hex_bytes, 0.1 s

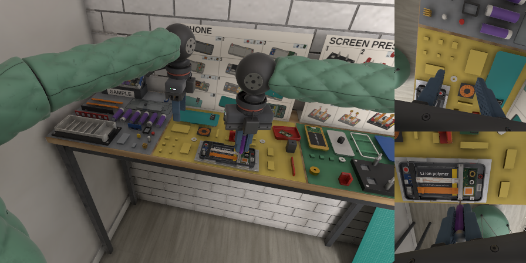R 132 412 466, 0 100 0, 100 0 3, 13. L -43 391 595, 0 100 0, 21 0 98, 51. Camera 488, 2 62 79, 100 -3 0

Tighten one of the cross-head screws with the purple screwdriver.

7F98027FB7FF80256AFFF80080080080080080088F
